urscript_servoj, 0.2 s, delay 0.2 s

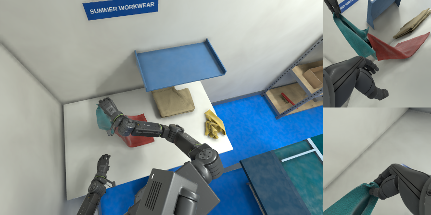R joints 43 9 -47 106 -26 -60 51, 625 19 426, 81 12 -57, 57 8 82, 1, tips 14 26 105, 18 40 105, 6 39 106, -11 38 102, -23 47 92. L joints 10 56 -54 111 -11 -16 58, 436 158 93, 35 -24 -91, -74 53 -42, 53, tips 13 -7 104, 17 -72 105, 3 -72 105, -10 -73 102, -23 -74 92. Torso joints 851. Base. Camera 119 49 1214, 35 -32 -88, -59 -80 6
servoj([0.7563, 0.1636, -0.8183, 1.8484, -0.4461, -1.0527, 0.8929]) # right
rq_move(252) # right
set_thumb([0.014, 0.026, 0.105]) # right
set_index([0.018, 0.040, 0.105]) # right
set_middle([0.006, 0.039, 0.106]) # right
set_ring([-0.011, 0.038, 0.102]) # right
set_little([-0.023, 0.047, 0.092]) # right
servoj([0.1770, 0.9844, -0.9427, 1.9439, -0.1958, -0.2762, 1.0078]) # left
rq_move(87) # left
set_thumb([0.013, -0.007, 0.104]) # left
set_index([0.017, -0.072, 0.105]) # left
set_middle([0.003, -0.072, 0.105]) # left
set_ring([-0.010, -0.073, 0.102]) # left
set_little([-0.023, -0.074, 0.092]) # left
set_torso([0.851])
set_base([0.000, 0.000, 0.0000])

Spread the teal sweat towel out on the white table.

rq_move(255) # right
set_thumb([0.015, 0.052, 0.095]) # right
set_index([0.015, 0.026, 0.098]) # right
set_middle([0.004, 0.031, 0.102]) # right
set_little([-0.023, 0.046, 0.091]) # right
set_middle([0.004, -0.073, 0.105]) # left
set_ring([-0.011, -0.073, 0.102]) # left
set_little([-0.023, -0.074, 0.091]) # left
set_base([0.000, 0.000, -0.0001])
